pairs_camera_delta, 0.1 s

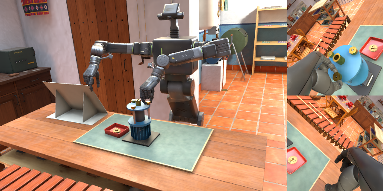R -292 -48 1415, 8 94 33, -33 34 -88, 40, tips 15 9 125, 15 84 126, 6 43 74, -10 40 66, -22 39 59. L 23 31 1262, 8 94 32, 83 -24 51, 10, tips 16 -29 124, 16 -64 125, 7 -44 63, -10 -42 57, -22 -41 51. Base. Camera 1519, -7 -94 -33

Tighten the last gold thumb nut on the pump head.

R: position x=+0 y=+0 z=+0 grip=-1 thumb thumb_x=+0 thumb_y=+0 thumb_z=+0 index index_x=+0 index_y=+0 index_z=+0 middle middle_x=+0 middle_y=+0 middle_z=+0 ring ring_x=+0 ring_y=+0 ring_z=-1 little little_x=+0 little_y=+1 little_z=+0 | L: position x=+0 y=+0 z=+0 rotation rx=-0.2 ry=-10.1 rz=-3.3 grip=+1 thumb thumb_x=+0 thumb_y=+1 thumb_z=+0 index index_x=+0 index_y=-2 index_z=+0 middle middle_x=+0 middle_y=+0 middle_z=+0 ring ring_x=+0 ring_y=+0 ring_z=+1 little little_x=+0 little_y=+0 little_z=+0 | base forward=+0 left=+0 turn_left=+0.0
